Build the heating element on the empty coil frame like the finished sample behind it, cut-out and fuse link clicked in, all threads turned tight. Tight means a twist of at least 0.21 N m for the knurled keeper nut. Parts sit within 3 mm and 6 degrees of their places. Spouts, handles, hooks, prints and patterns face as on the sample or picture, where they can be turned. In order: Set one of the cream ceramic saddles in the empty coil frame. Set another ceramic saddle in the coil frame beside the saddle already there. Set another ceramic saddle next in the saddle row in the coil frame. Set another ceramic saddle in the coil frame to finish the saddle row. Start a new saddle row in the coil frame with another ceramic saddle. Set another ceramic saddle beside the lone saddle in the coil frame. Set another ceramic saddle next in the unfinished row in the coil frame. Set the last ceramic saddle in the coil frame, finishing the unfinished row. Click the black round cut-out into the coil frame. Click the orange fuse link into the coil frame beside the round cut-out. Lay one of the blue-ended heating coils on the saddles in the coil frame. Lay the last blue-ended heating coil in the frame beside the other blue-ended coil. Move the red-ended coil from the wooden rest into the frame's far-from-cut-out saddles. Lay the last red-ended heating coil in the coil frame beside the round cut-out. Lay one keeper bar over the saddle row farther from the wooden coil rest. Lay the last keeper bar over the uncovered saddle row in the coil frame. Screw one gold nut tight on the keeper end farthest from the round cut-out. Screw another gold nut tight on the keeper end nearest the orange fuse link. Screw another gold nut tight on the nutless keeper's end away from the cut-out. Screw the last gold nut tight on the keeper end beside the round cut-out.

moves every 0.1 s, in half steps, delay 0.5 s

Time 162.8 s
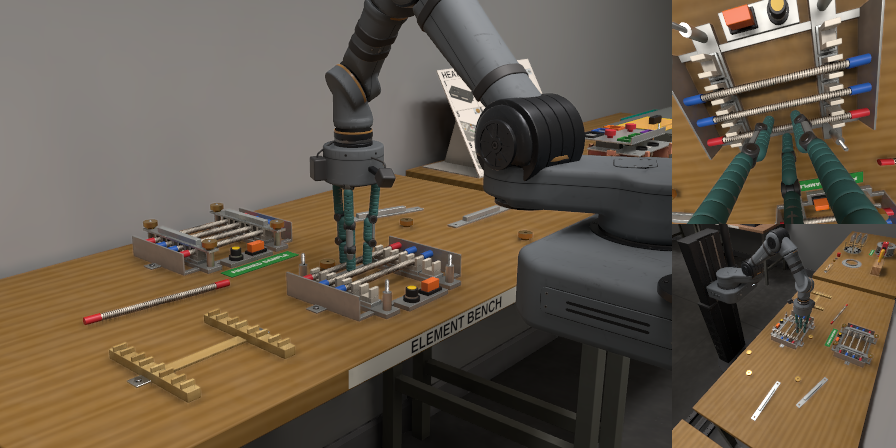C517 R507618570500600501476501403032e530502535

R430476519498506499500
R430488519498508499500
R442494516
R459496511501504502500
R475498507
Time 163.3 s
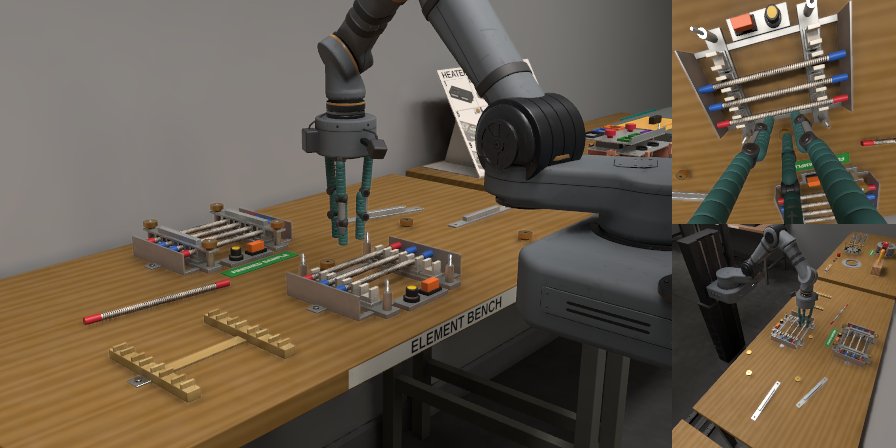C517 R501604572499600501475501403032e531498531

R488498503
R496500501
hold
hold
B500503500
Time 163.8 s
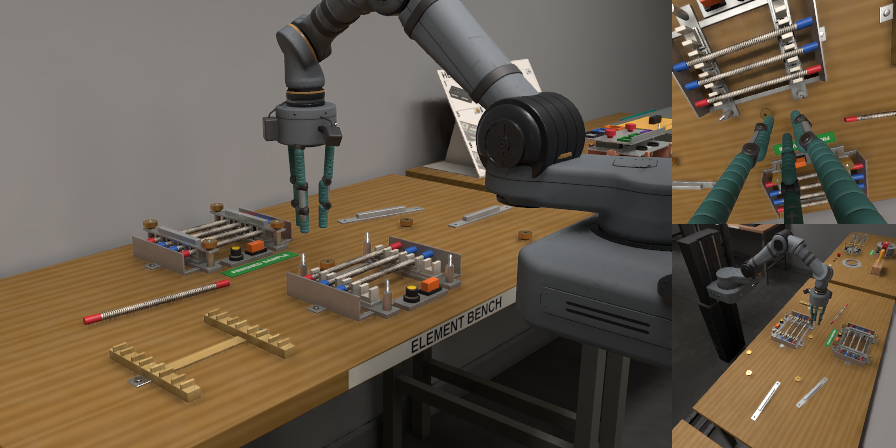C517 R487602575500600500470500405032e523505535

B500513500
B500528500
B500542500
B500552500
B500557500
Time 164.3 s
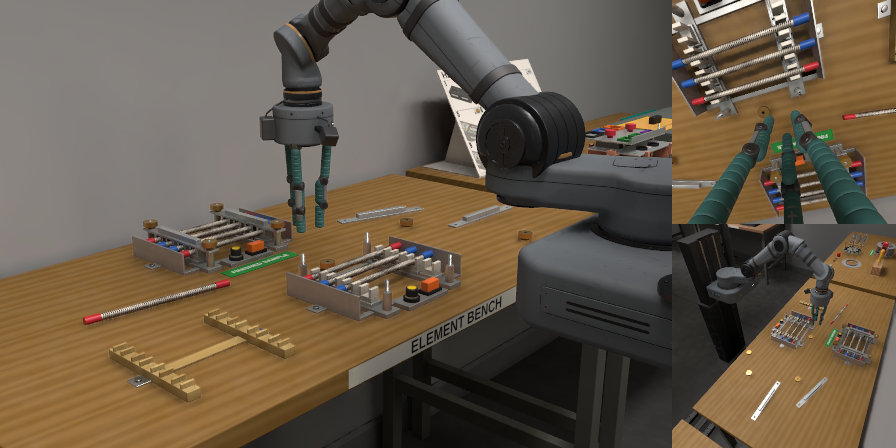C517 R486602575500600500470500405032e523506535

B501560500
B501558500
B500553499
B500543499
B500531500
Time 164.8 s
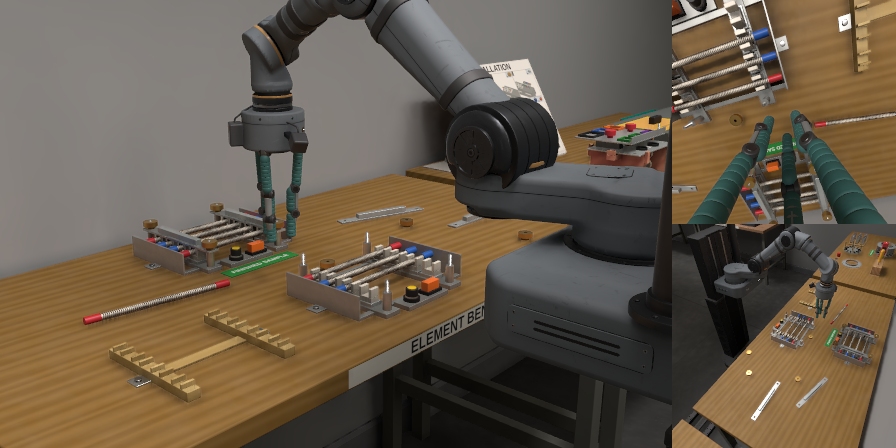C517 R470602559500600500470500405032e507505518

B500517500
hold
hold
hold
hold
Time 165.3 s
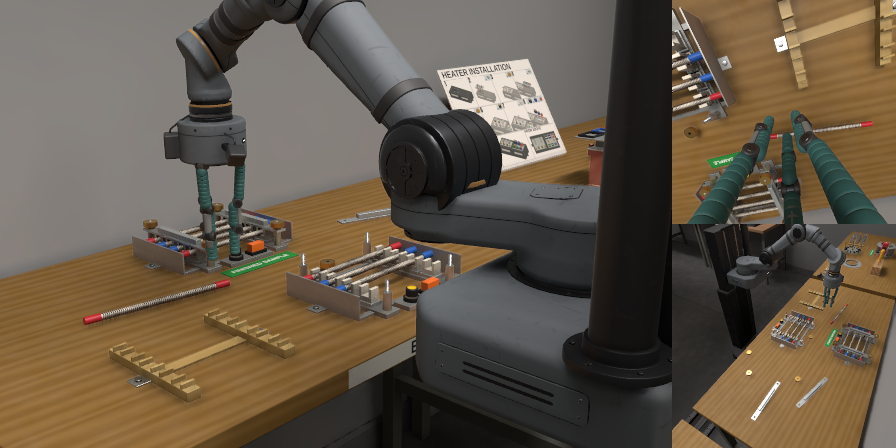C517 R452602539500600501470501405032e489505499

hold
hold
hold
R482512503500502500500
R462526506
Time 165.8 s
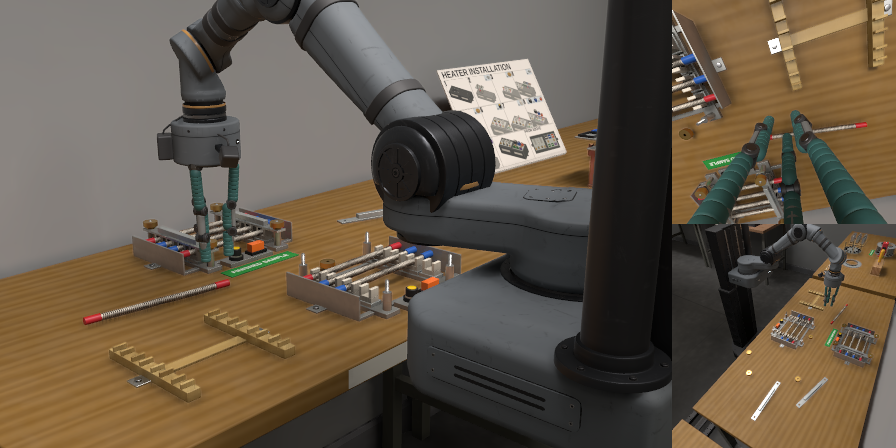C517 R452602539500600500470500405032e489505499

R439544512500504500500
R426552516500506500500
R429550515500506500500
R442540514501506502500
R459526509
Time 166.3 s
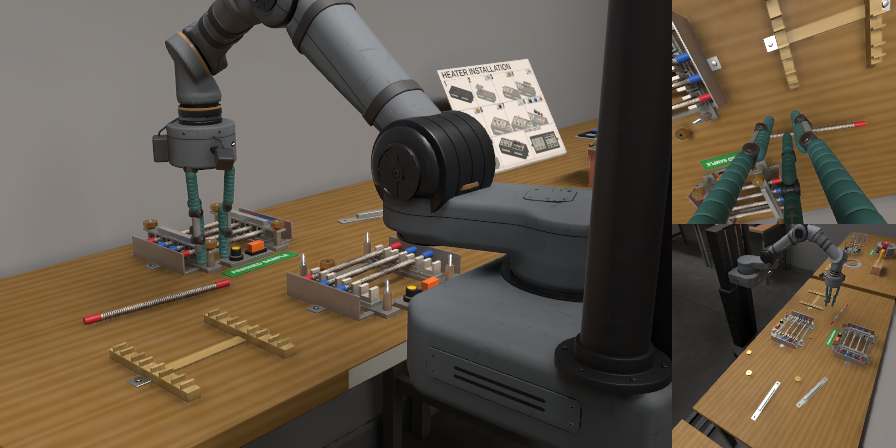C517 R448605540500600500469500405032e485509500

R473516507
R486508504
hold
hold
hold
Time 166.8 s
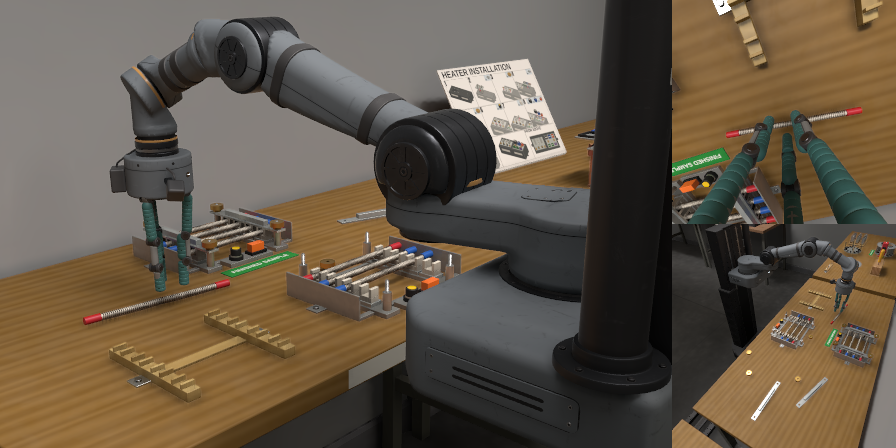C517 R431616543501600500464500407032e475529506

hold
R499514498500502500500
R499526496
R499528496
R500522500
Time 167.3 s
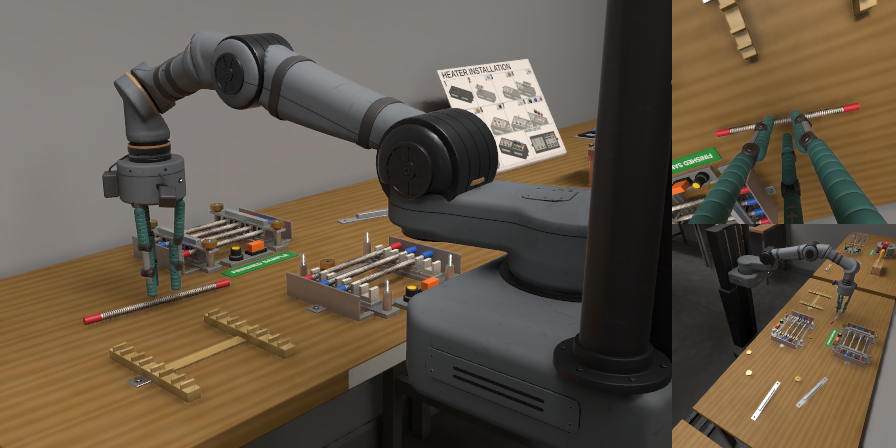C517 R430617543500600500464500407032e474532506

R500512500
hold
hold
hold
R500500500500500500468
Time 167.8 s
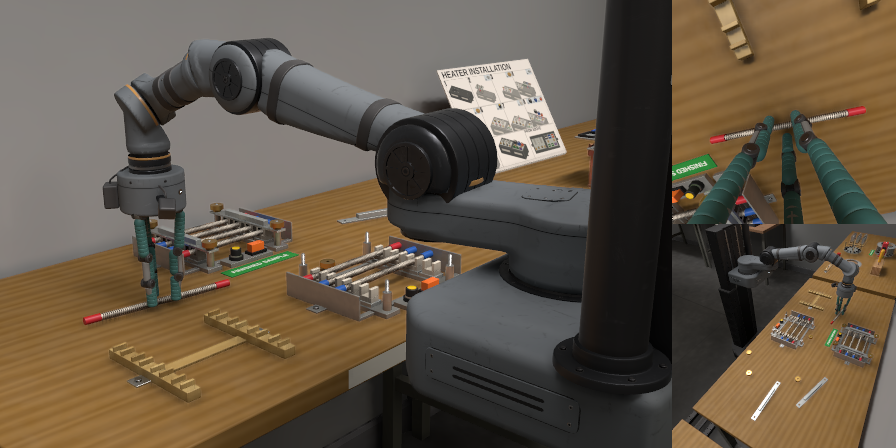C517 R430622543500600500464500407032e474534506

hold
hold
hold
hold
hold
hold
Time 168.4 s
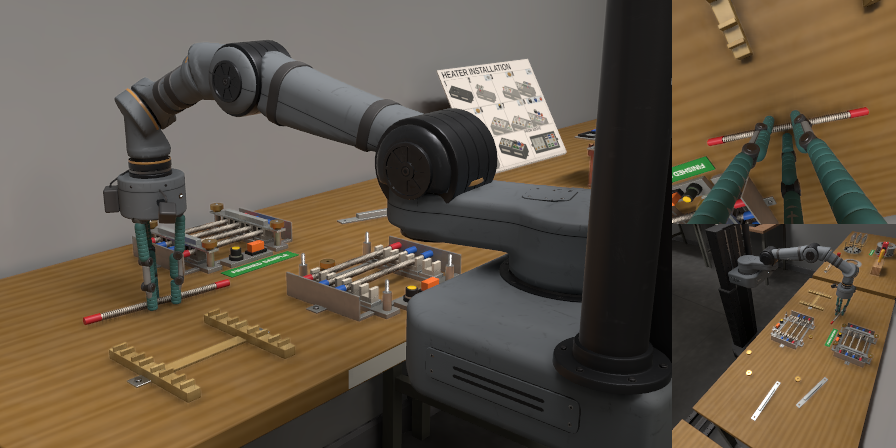C517 R430623543500600500464500407027e473534506

hold
hold
hold
R500474500
R502446501
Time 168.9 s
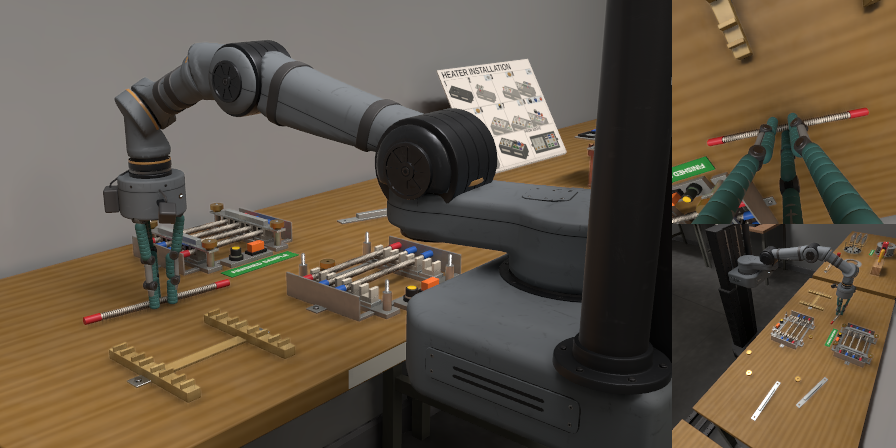C517 R430623543500600500464500407020e473534506

R511420501
R523410502
R555432504499498498500
R587466508499496498500
R610488510498496501500
R620494509498496501500
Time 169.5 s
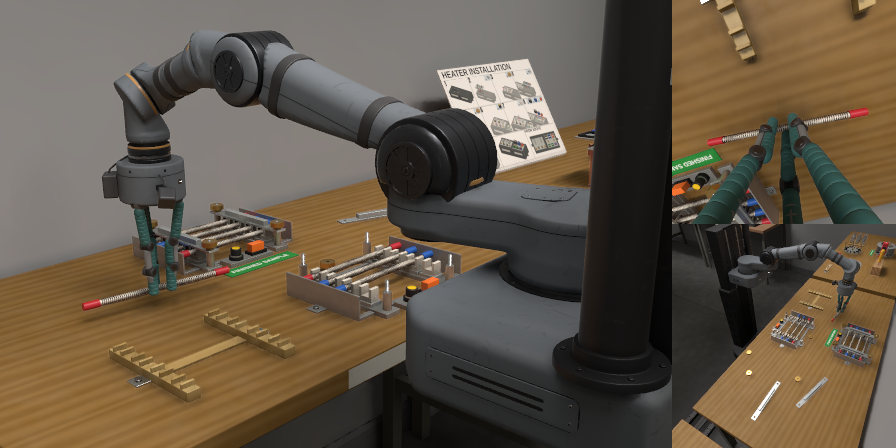C517 R430613543499600500464500407020e475528506

R627498510499496498500
R627500510499494496500e563458496
R625502510499494496500
R624502508499496498500
R625500510499496498500
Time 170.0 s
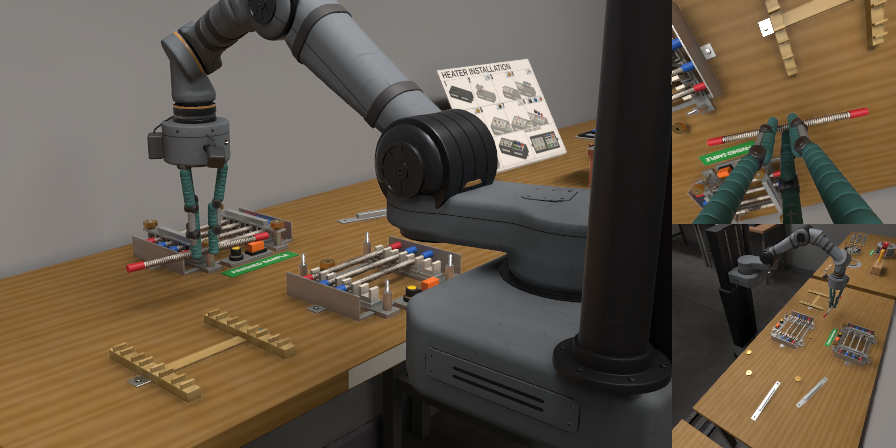C517 R454603545498600500467500406020e491507504

R625500512498496499500
R625500512498494499500
R623500511499494498500
R619502510499496498500
R610506510500496500500
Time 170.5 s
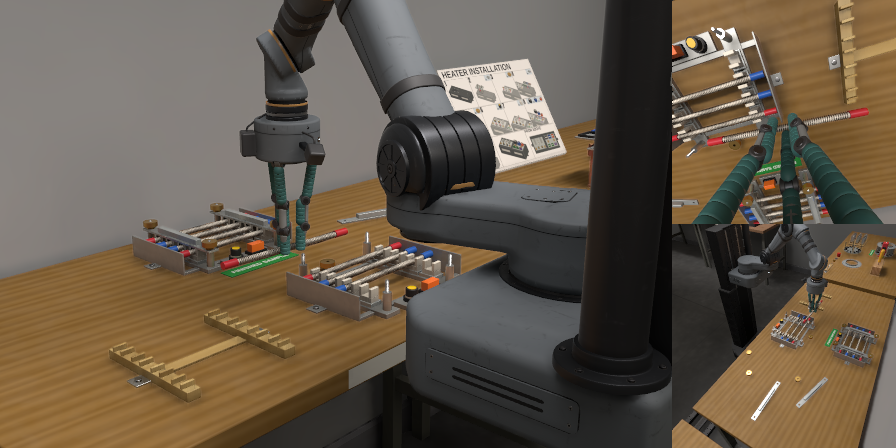C517 R488603548498600501471501404020e509496503

R579522508
R543538505
R515540502
R502530499
R499516498
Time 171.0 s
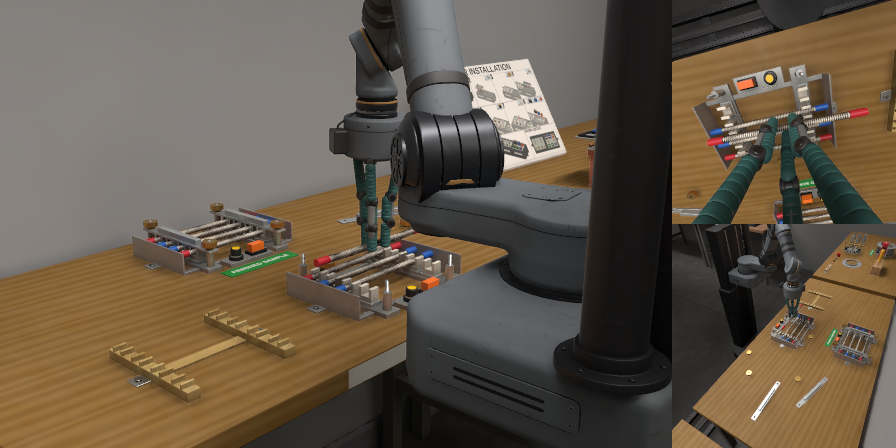C517 R521603551498600501476500403020e527491506

hold
hold
hold
hold
R500500500
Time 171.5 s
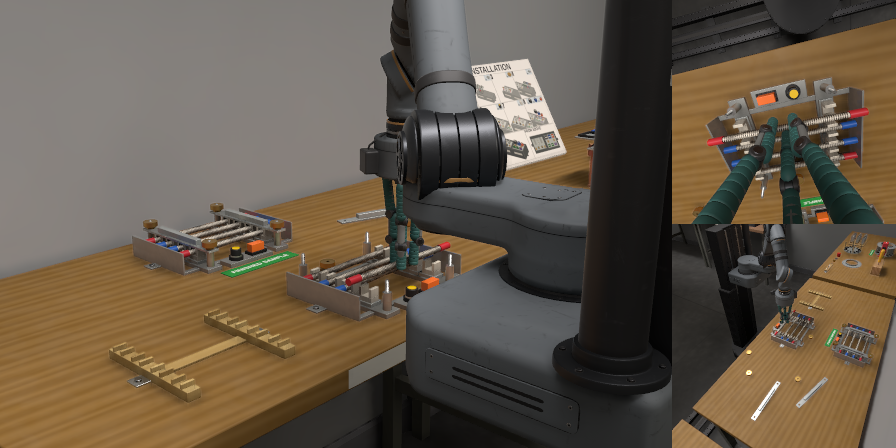C517 R527612552499600501476500403020e530494511

R499504498499500498500
R499506498
R499506498
R502508499
R500510500
R500510500
R500508500
R500508500
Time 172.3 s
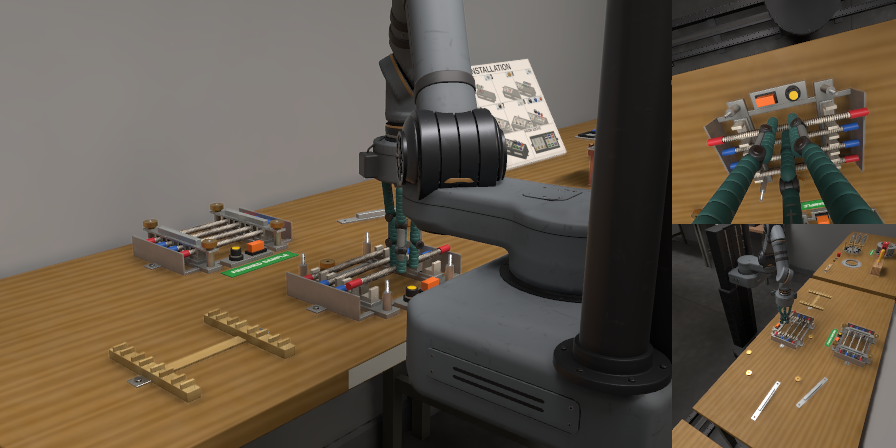C517 R526613551500600500476500403020e529495512

R500508500
R500508500
R500508500
R500508500
hold
